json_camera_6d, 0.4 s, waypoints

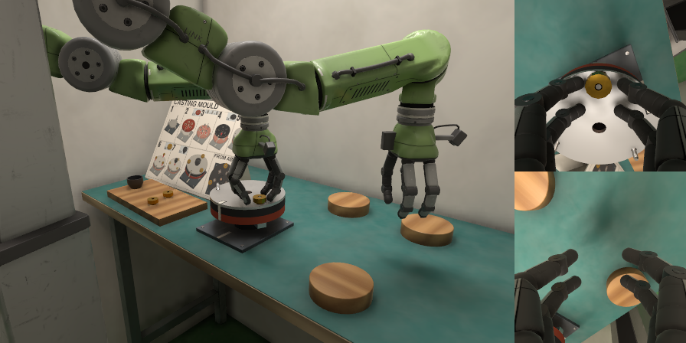R 273 58 678, 2 95 30, 3 30 -95, 49, tips 18 -33 147, 18 33 146, -18 33 147, -18 -32 147. L -3 51 822, 2 95 30, -94 12 -33, 37, tips 18 26 146, 18 -26 146, -18 -26 146, -18 26 146. Base. Camera 406, -2 -95 -30
{"right": {"position": [0.273, 0.058, 0.678], "rotation": [0.999, -0.025, 0.025, 0.032, 0.303, -0.953], "gripper": 0.049, "thumb": [0.018, -0.033, 0.147], "index": [0.018, 0.033, 0.146], "middle": [-0.018, 0.033, 0.147], "ring": [-0.018, -0.032, 0.147]}, "left": {"position": [-0.003, 0.051, 0.822], "rotation": [0.347, 0.278, -0.896, -0.938, 0.119, -0.326], "gripper": 0.037, "thumb": [0.018, 0.026, 0.146], "index": [0.018, -0.026, 0.146], "middle": [-0.018, -0.026, 0.146], "ring": [-0.018, 0.026, 0.146]}, "base": [0.000, 0.000, 0.000]}

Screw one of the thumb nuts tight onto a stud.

{"right": {"position": [0.273, 0.058, 0.678], "rotation": [0.999, -0.026, 0.025, 0.032, 0.303, -0.953], "gripper": 0.050, "thumb": [0.018, -0.033, 0.147], "index": [0.018, 0.033, 0.146], "middle": [-0.018, 0.033, 0.147], "ring": [-0.018, -0.033, 0.147]}, "left": {"position": [-0.012, 0.055, 0.810], "rotation": [0.970, 0.058, -0.236, -0.243, 0.295, -0.924], "gripper": 0.037, "thumb": [0.019, 0.026, 0.146], "index": [0.018, -0.027, 0.146], "middle": [-0.018, -0.026, 0.147], "ring": [-0.018, 0.026, 0.146]}, "base": [0.000, 0.000, 0.000]}
